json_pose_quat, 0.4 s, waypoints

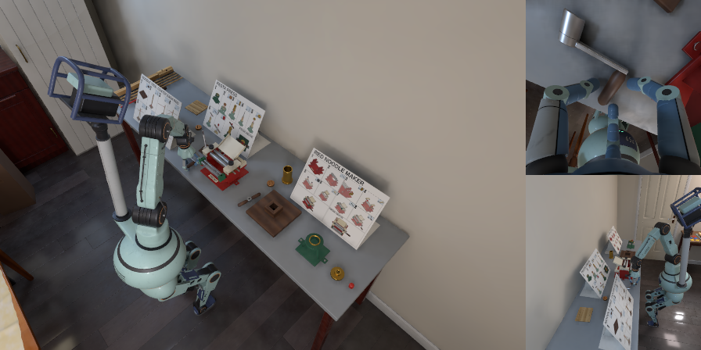R 322 262 19, 0 -1 -100, 5 -100 1, 46, tips 0 -31 147, 27 15 147, -27 15 147. Base. Camera -227 -955 1396, 44 48 -76, 73 -69 -2
{"arm": {"position": [0.322, 0.262, 0.019], "rotation": [0.004, 1.000, 0.026, -0.002], "gripper": 0.046, "thumb": [0.000, -0.031, 0.147], "index": [0.027, 0.015, 0.147], "middle": [-0.027, 0.015, 0.147]}, "base": [0.000, 0.000, 0.000]}

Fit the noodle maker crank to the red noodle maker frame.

{"arm": {"position": [0.322, 0.262, 0.016], "rotation": [0.003, 1.000, 0.026, -0.001]}}
